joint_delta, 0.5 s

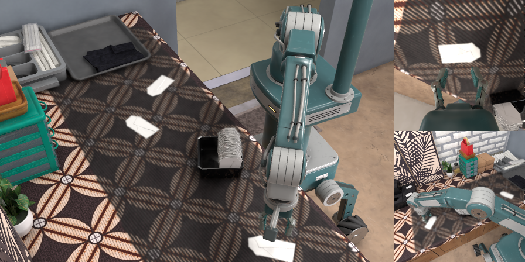R joints -55 56 53 0 71 4, 408 553 72, -1 0 -100, 77 -64 -1, 45. Base. Camera 816 1067 955, -29 -67 -68, -92 40 0

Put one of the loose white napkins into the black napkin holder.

R500511487499497499500 B500500500
